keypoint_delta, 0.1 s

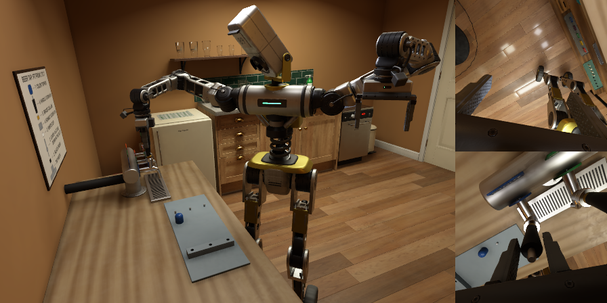R -373 373 1182, 0 100 0, -8 0 100, 34. L 416 218 764, 0 100 0, -91 0 41, 110. Base. Camera 641, -2 34 94, 100 5 0

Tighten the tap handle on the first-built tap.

R500500500502501501497500500 L500500500 B500500500
